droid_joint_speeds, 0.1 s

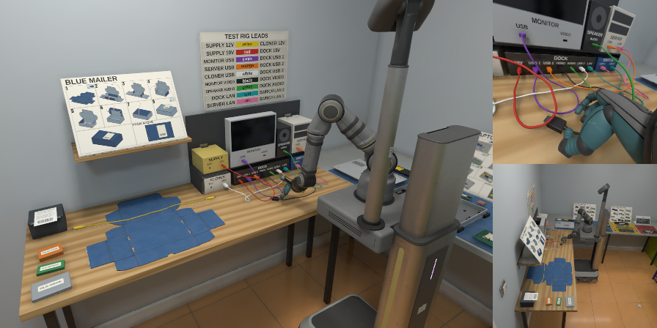R joints -47 40 -5 134 55 -42 45, 413 184 26, 41 40 -82, 70 -71 0, 18, tips 14 18 91, 14 60 92, 5 37 62. Torso joints 580. Base. Camera -639 969 753, 80 -45 -40, -50 -87 -1

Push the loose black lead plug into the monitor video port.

[0.01, 0.03, 0.01, 0.00, -0.03, -0.02, 0.03, 0.78, 0.000, 0.000, 0.000, 0.000, 0.000, 0.000, 0.000, 0.000, 0.000, -0.001, 0.000, 0.000, 0.00]
